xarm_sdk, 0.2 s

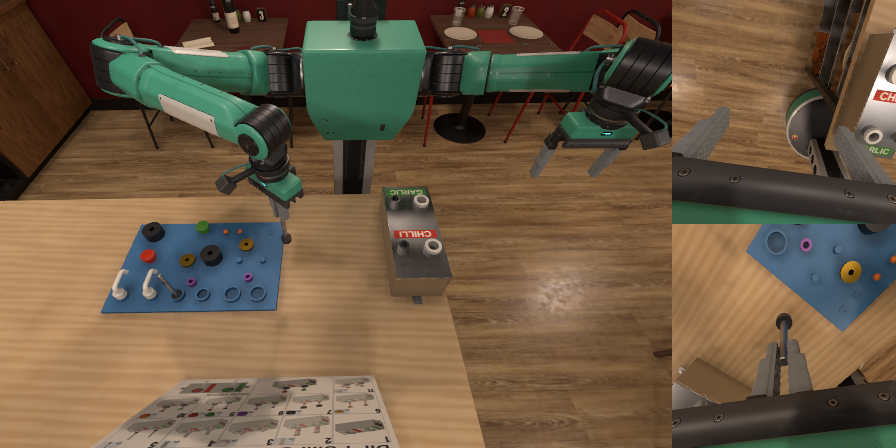R 548 -190 235, 0 -1 -100, -65 -76 0, 9. L 501 401 317, 0 0 -100, 0 -100 0, 110. Base. Camera 987 -64 758, -62 -1 -79, -1 100 -1
right.set_servo_cartesian([547.5, -189.9, 234.8, 179.9, -0.5, -40.2])
right.set_gripper_position(66)
left.set_servo_cartesian([501.3, 400.6, 316.7, -180.0, 0.1, 0.1])
left.set_gripper_position(850)
base.move(0.0, 0.0, 0.0)

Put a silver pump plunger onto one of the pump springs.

right.set_servo_cartesian([526.8, -136.9, 243.0, 180.1, -0.2, -40.2])
right.set_gripper_position(0)
left.set_servo_cartesian([501.3, 400.5, 317.0, -180.0, 0.1, 0.1])
base.move(0.2, 0.0, 0.0)
